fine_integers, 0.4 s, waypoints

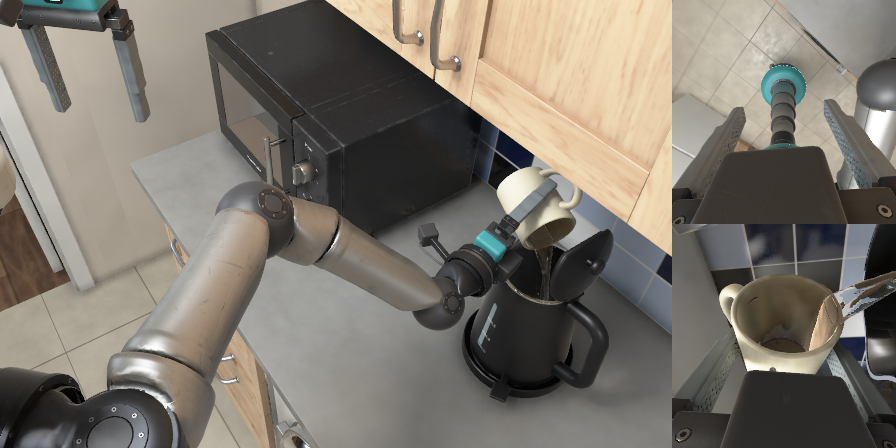R 548 -543 1198, 84 -54 8, 16 11 -98, 78. L 338 -36 1454, 0 0 -100, 0 -100 0, 80. Camera -172 -398 1861, 68 14 -72, 20 -98 -1
54803,-54324,119820,-6823,15713,-15417,7751,33763,-3616,145353,-31407,5,8,8000

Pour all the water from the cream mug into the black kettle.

53971,-54716,120482,-5277,15170,-14925,6762,33739,-3552,145352,-31413,-3,2,8000
